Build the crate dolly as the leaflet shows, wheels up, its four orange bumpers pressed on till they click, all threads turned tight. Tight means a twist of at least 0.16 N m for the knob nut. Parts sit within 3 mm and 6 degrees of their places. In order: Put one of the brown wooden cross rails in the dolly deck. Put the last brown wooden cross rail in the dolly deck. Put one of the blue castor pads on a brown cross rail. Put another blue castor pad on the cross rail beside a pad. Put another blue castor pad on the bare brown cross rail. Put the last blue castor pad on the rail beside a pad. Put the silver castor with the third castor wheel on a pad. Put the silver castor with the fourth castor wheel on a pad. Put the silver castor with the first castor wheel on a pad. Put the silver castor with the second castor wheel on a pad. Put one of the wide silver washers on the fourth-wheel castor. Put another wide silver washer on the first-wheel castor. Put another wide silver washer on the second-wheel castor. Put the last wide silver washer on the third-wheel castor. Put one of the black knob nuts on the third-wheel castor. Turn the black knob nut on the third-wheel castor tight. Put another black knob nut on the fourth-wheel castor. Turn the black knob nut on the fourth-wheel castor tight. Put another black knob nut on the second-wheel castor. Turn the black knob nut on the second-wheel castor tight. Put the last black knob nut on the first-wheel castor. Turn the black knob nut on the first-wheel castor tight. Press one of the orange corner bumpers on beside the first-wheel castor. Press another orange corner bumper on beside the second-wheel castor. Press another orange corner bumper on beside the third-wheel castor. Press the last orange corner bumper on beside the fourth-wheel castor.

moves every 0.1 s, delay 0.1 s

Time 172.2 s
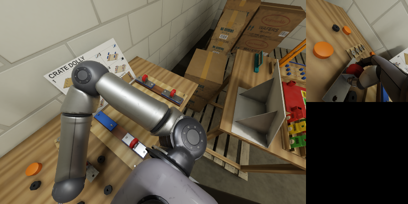C557 R423634254501600500418500557024t513521604i520557605m506557605r492534550e462550301 E446557

R511472565r500501498e558483548
R512485566
R512493566
R512498565
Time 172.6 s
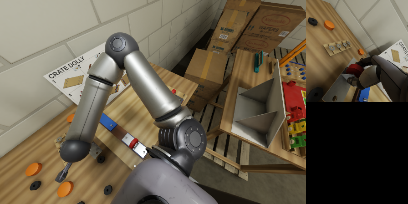C558 R426623276500600500418500557024t513521604i520557605m506557605r492535548e482543318 E446557

R511499563i499493498r500501499
R509499555
R508499545e539510515
R505502532501501500500
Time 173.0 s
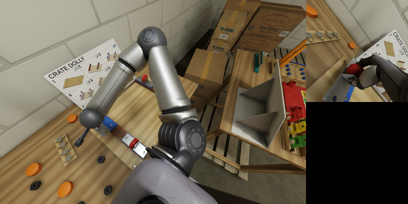C558 R430623298501600500418501558023t513521604i520557605m506557605r492536547e501545328 E446557

R503506521
R501509510
R501509504
R500506500
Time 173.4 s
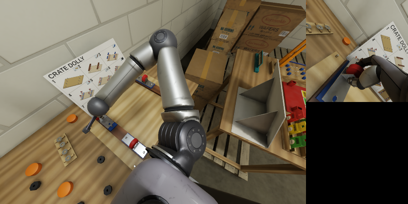C558 R431625307501600500419500558023t513521604i520557605m506557605r492536547e507548331 E446557

hold
hold
hold
hold
hold
